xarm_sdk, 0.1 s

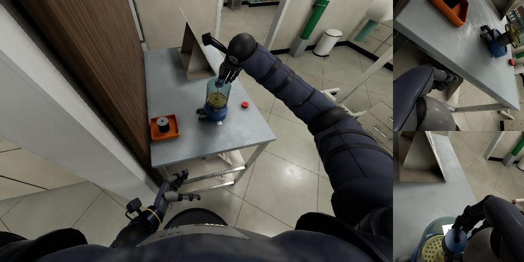R 634 -131 199, 12 24 -96, 90 -43 0, 29, tips 15 22 124, 21 66 126, 4 66 126, -13 59 122, -27 61 109. L 260 9 55, 28 -95 -17, -84 -33 43, 96, tips 15 12 123, 21 -106 124, 4 -106 125, -13 -107 122, -28 -104 102. Camera 122 -4 572, 57 -3 -82, -6 -100 0
right.set_servo_cartesian([634.1, -130.8, 198.8, 179.8, -15.2, 64.6])
right.set_gripper_position(261)
right.move_thumb(14.6, 21.8, 124.4)
right.move_index(20.8, 66.3, 125.7)
right.move_middle(3.8, 66.3, 125.6)
right.move_ring(-12.8, 58.6, 121.8)
right.move_little(-27.5, 60.7, 109.3)
left.set_servo_cartesian([260.4, 9.5, 55.0, 111.5, -62.2, -2.8])
left.set_gripper_position(850)
left.move_thumb(15.0, 12.0, 123.1)
left.move_index(21.1, -105.6, 124.2)
left.move_middle(4.0, -106.2, 125.3)
left.move_ring(-12.6, -106.9, 121.5)
left.move_little(-28.1, -104.4, 102.2)

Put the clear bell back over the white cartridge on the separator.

right.set_servo_cartesian([633.7, -131.2, 194.4, 179.8, -15.2, 64.6])
right.set_gripper_position(129)
right.move_thumb(15.9, 40.0, 120.4)
right.move_index(20.3, 54.9, 122.7)
right.move_middle(4.2, 59.5, 123.3)
right.move_ring(-12.8, 58.5, 121.8)
left.set_servo_cartesian([260.3, 9.3, 55.1, 111.5, -62.3, -2.8])
